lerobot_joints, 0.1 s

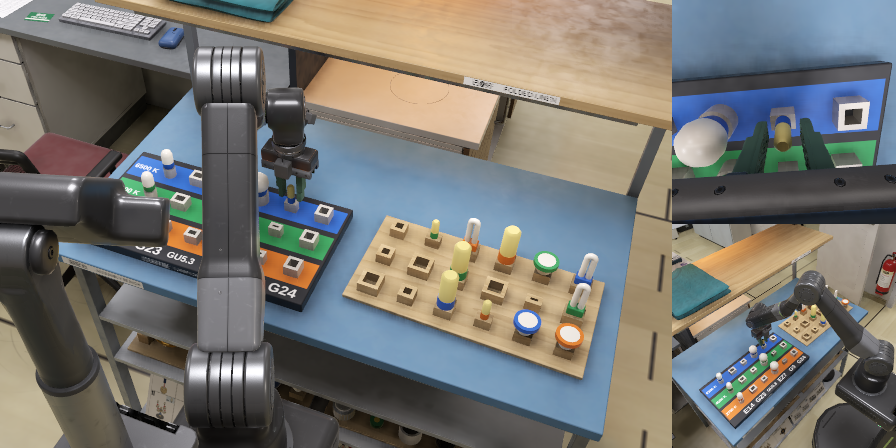R joints -22 54 70 0 56 23, 633 165 931, 0 0 -100, 0 -100 0, 31. Torso joints 527. Base. Camera -411 -335 1997, 66 25 -71, 36 -93 1
{"j1.pos": -22.4, "j2.pos": 54.3, "j3.pos": 69.8, "j4.pos": -0.1, "j5.pos": 55.7, "j6.pos": 22.7, "grip.pos": 29, "t1.pos": 526.9, "forward.pos": 0.0, "left.pos": 0.0, "turn_left.pos": 0.0}

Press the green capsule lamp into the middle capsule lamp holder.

{"j1.pos": -22.4, "j2.pos": 53.6, "j3.pos": 69.6, "j4.pos": -0.1, "j5.pos": 56.6, "j6.pos": 22.7, "grip.pos": 29, "t1.pos": 526.9, "forward.pos": -0.1, "left.pos": -0.1, "turn_left.pos": 0.0}
